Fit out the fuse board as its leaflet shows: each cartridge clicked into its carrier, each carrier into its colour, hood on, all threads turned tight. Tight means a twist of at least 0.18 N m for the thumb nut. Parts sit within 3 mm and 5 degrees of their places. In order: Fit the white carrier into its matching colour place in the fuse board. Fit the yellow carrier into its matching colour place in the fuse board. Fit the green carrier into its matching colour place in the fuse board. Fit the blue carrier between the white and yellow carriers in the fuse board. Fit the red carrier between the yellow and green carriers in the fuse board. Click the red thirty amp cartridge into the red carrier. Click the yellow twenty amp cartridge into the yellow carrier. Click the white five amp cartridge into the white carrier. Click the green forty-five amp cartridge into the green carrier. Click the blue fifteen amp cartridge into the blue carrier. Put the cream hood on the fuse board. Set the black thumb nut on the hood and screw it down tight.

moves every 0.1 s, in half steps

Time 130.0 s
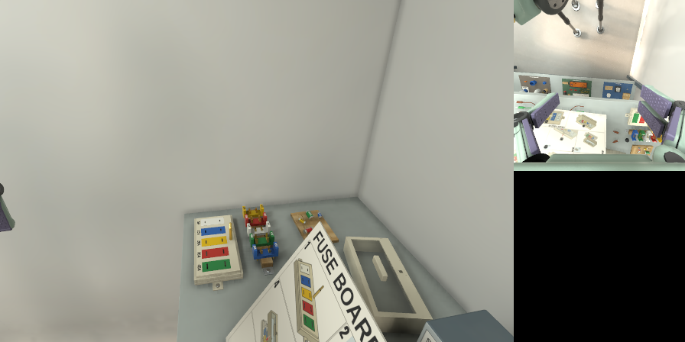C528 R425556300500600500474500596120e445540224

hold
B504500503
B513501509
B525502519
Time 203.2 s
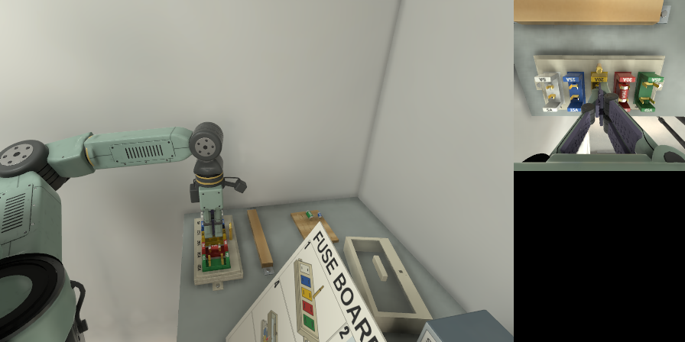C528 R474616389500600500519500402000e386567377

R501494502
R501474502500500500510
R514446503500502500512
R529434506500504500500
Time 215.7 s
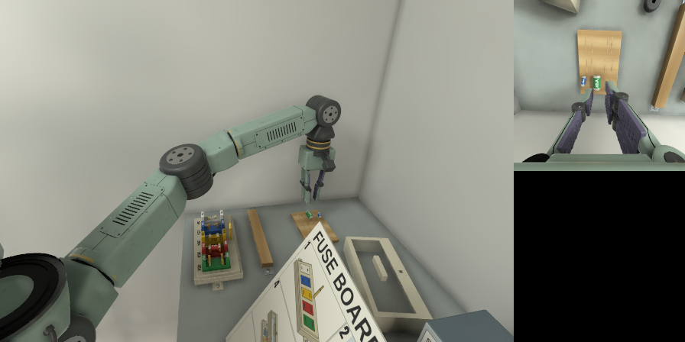C528 R542608419499600499403499477020e464570382

R507548503
R501538502502500499500
R500520500
hold
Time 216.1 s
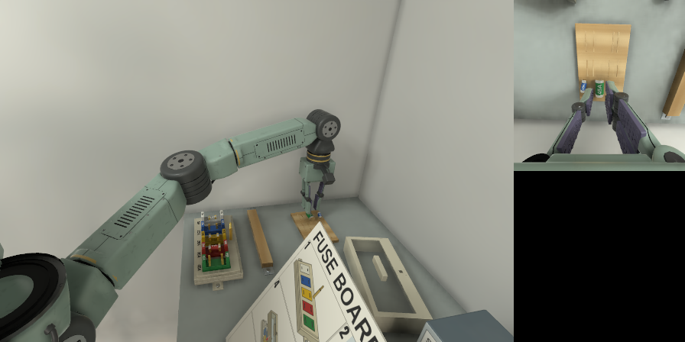C528 R543616420500600500403500477020e463574383

R500500500
hold
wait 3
R500512500
R500524500
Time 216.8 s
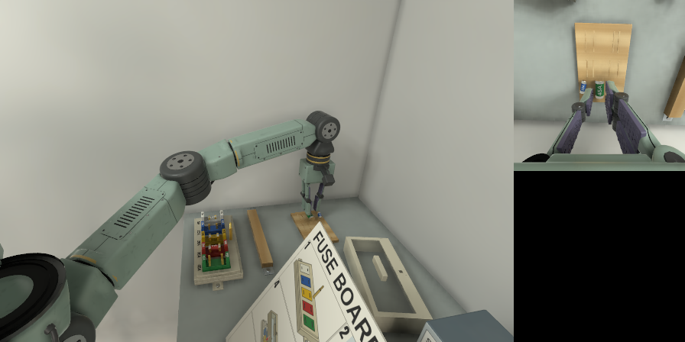C528 R543618420500600500403500477020e463575383

R500530500500502500500
R497526499
R497518499
hold
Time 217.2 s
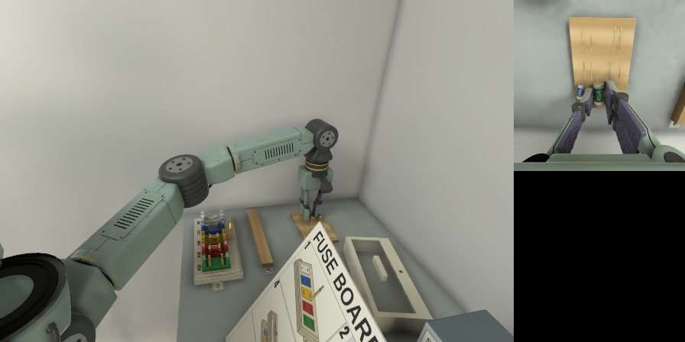C528 R543623420500600500402500478020e461577385

hold
R502498499500500500480
hold
hold
hold
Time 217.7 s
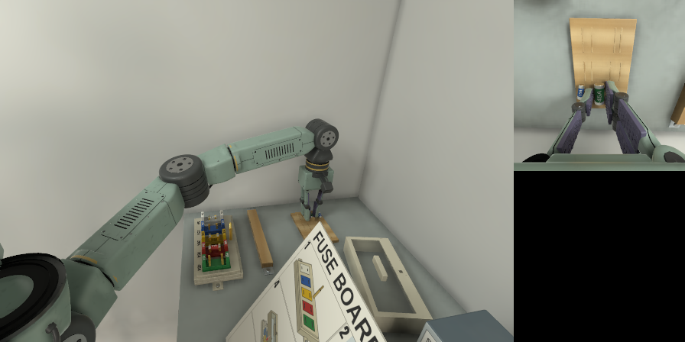C528 R543623420500600500402500478020e461577384

hold
hold
hold
hold
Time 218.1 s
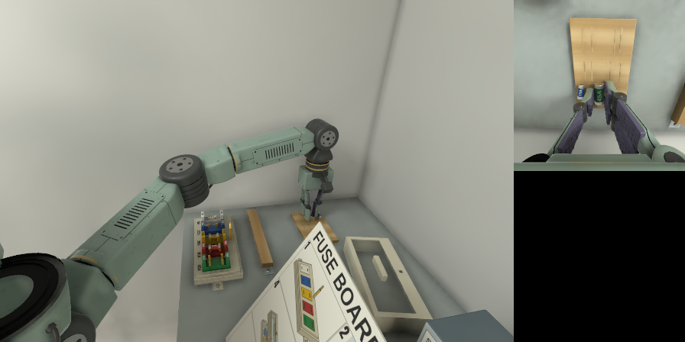C528 R543623420500600500402500478016e461577384

hold
hold
R500486500
R500466500
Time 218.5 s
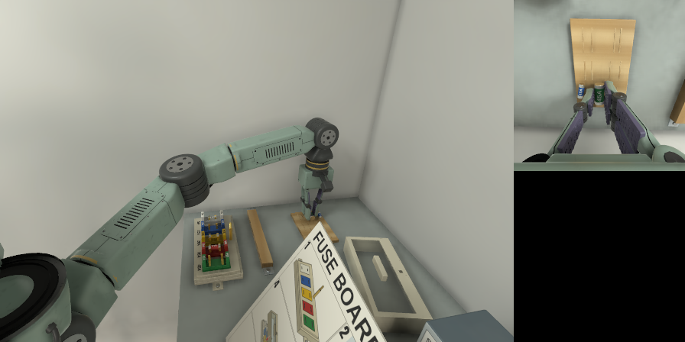C528 R543621420500600500402500478016e462577384

R497436499
R491420494500498500500
R474422481500486500500
R456442466500472500500
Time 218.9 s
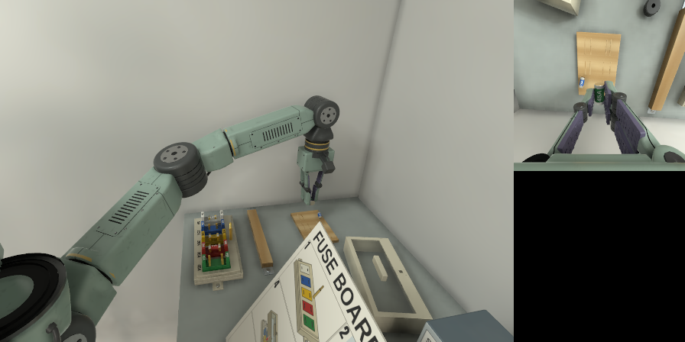C528 R540606417500600500404500472016e461569383

R439470453500458500500
R426488444498446501500
R418498438498442501500
R414500435496442500500
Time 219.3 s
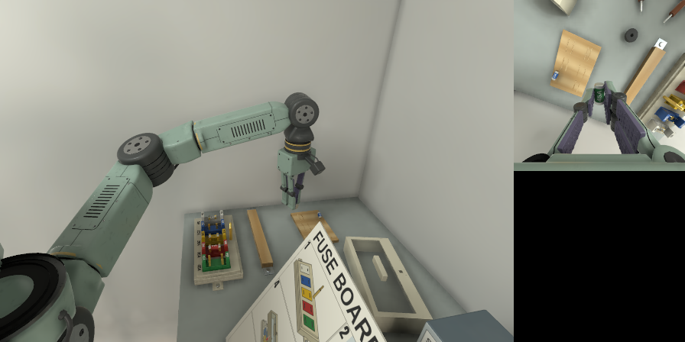C528 R524603405501600502421501438016e441566387

R416500434496442500500
R416502434497442502500e412498502
R416502434498442501500e413494495
R416502434498444501500e413486487
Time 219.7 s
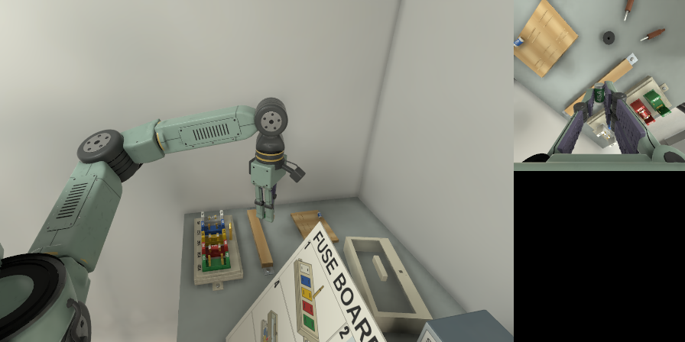C528 R507603391501600501453502412016e421564387

R416500434497444502500
R418500435496444500500
R416500434497442499500
R416500434498442501500
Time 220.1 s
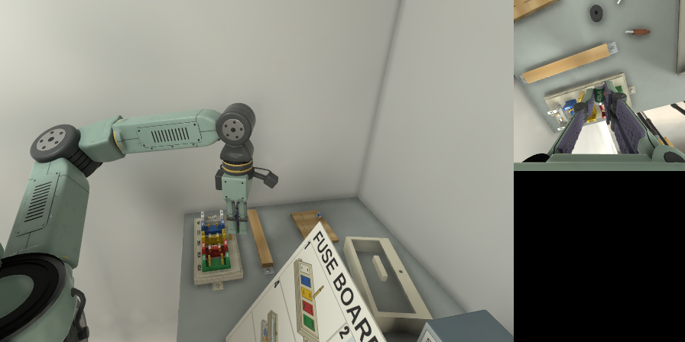C528 R489603377501600501492501400016e403560382

R431502444497446502500
R449508458497454502500
R465524472497474499500
R474538481497490499500
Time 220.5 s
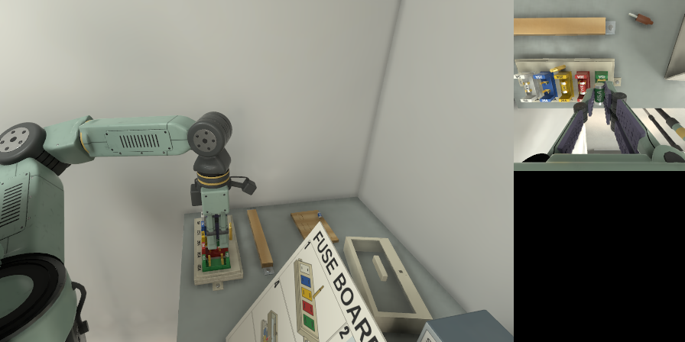C528 R479606369501600500518500402016e391557376

R487542489498498501500
R496534498
R500520500
R500508500
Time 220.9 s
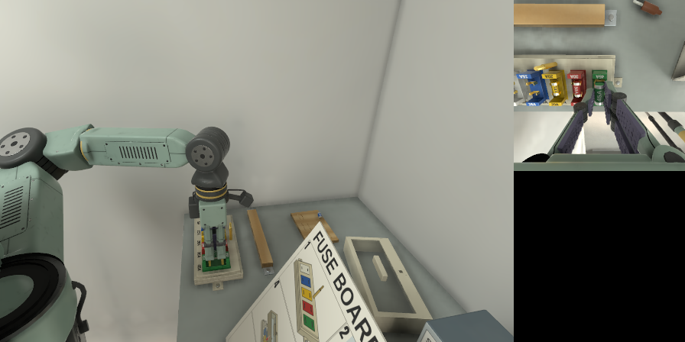C528 R478612369500600500519500402016e389560376

hold
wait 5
R502502499
R502508499
R502512499
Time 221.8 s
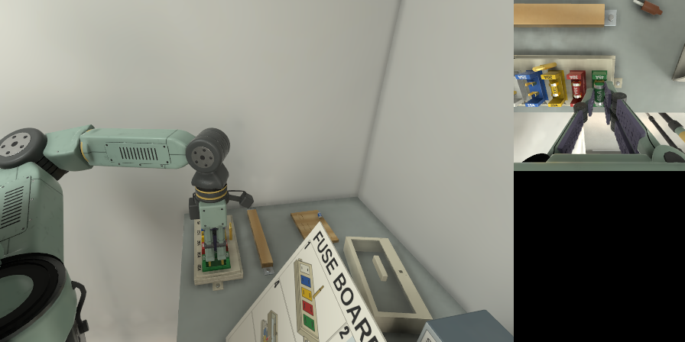C528 R478613369500600500519500402016e389561376

R500508500
hold
hold
R500500500502500499510
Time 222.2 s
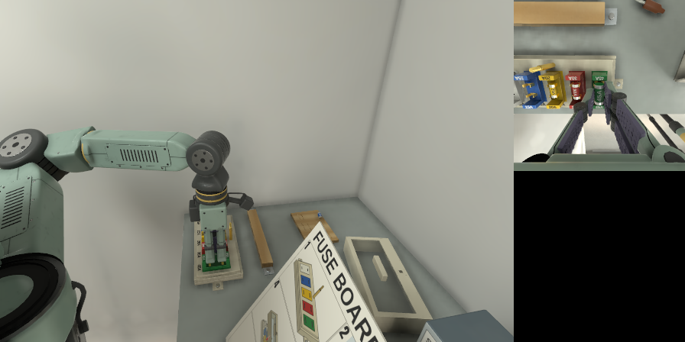C528 R478614369500600500519500402016e389561376

R500500500502500499505
hold
hold
hold
R500490500
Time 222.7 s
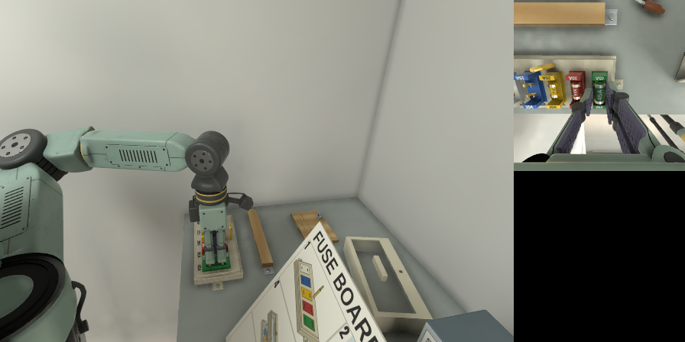C528 R478614369500600501519501402021e389561376

R500482500500500500479
R500484500
R500494500
hold
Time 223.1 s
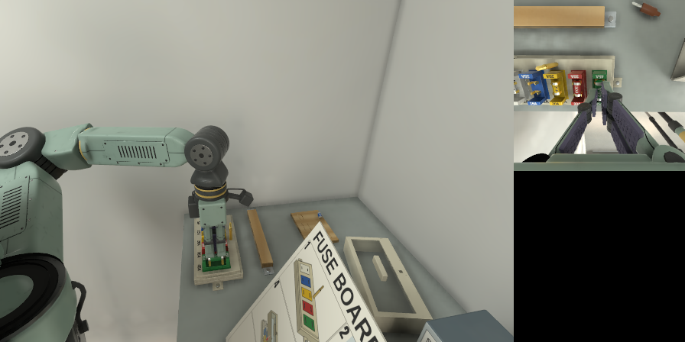C528 R478611369500600501519501402002e389560376

hold
hold
hold
R500506500
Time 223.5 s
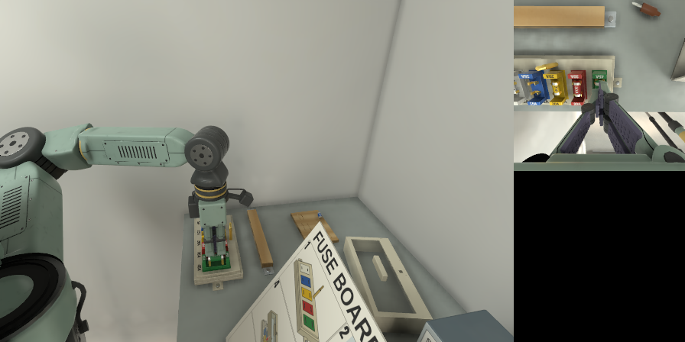C528 R478611369500600501519501402000e389560376

R500512500
R500516500
R500514500
R500516500
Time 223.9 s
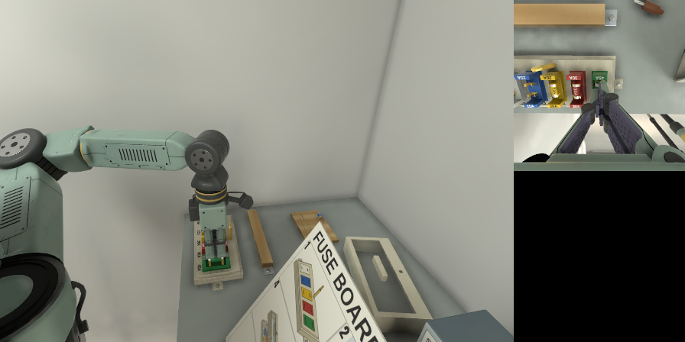C528 R478613369500600501519501402000e389561376

R500518500
R500514500
hold
hold
R500500500498500501510
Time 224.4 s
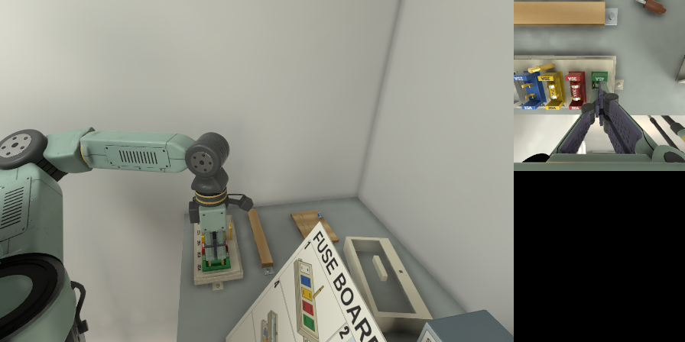C528 R478615369500600501519501402000e389561376

R500486500
R500460500
R499442498
R500448500
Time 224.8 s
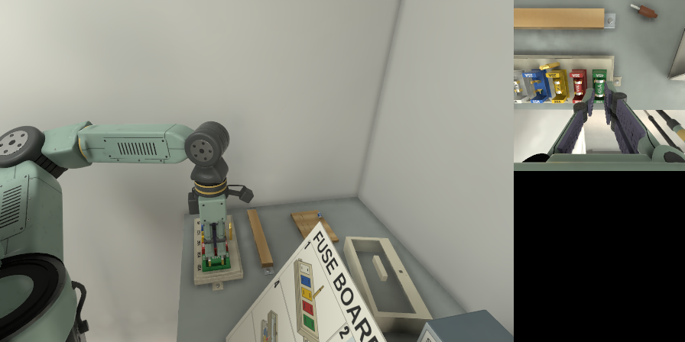C528 R478608368500600500519500402016e389559375

R500466500
R500484500
hold
hold
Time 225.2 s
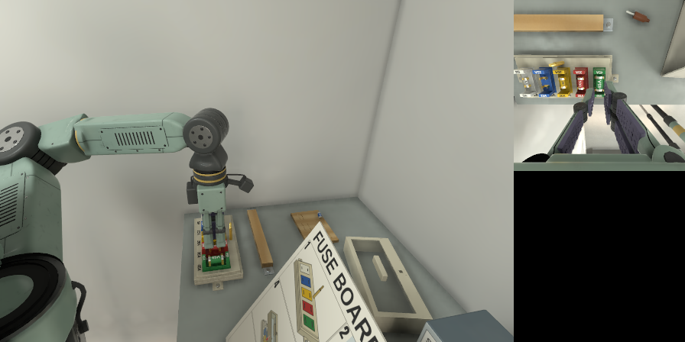C528 R478603368500600500519500402016e389557375

hold
Re500508504
Re504524514
Re505528516
hold
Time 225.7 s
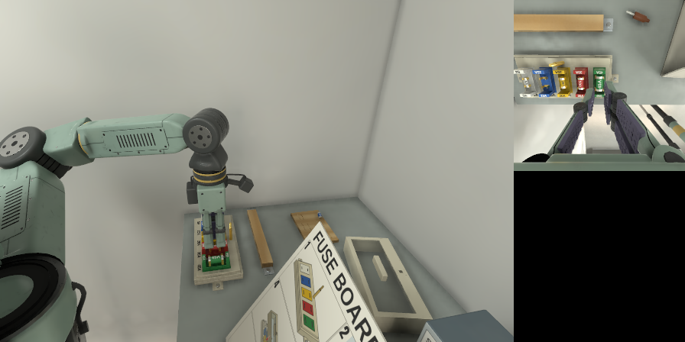C528 R478603369500600500519500402016e390560377

hold
hold
B500501500
B503507499
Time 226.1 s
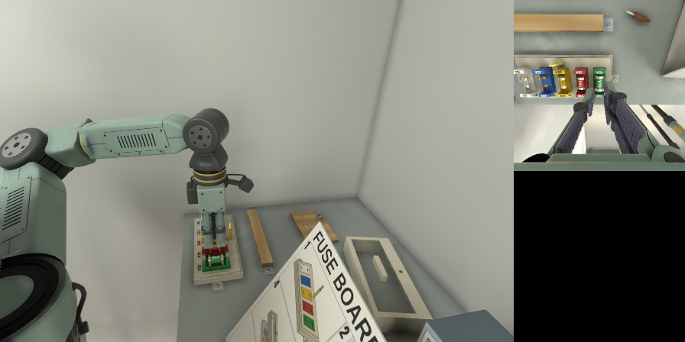C528 R478603369500600500519500402016e390561377

B508517499
B512524499
B512525499
B509519499
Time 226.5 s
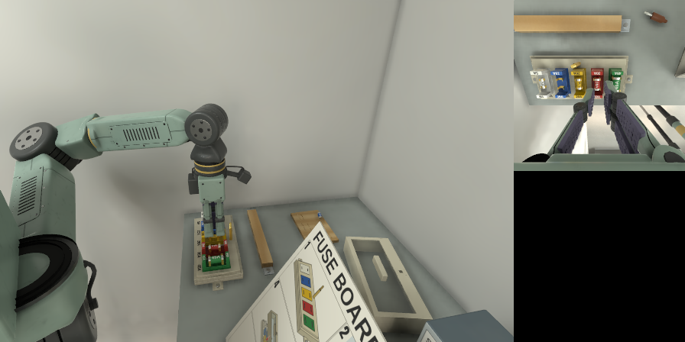C528 R477603378500600500518500402016e389561386

hold
hold
hold
hold
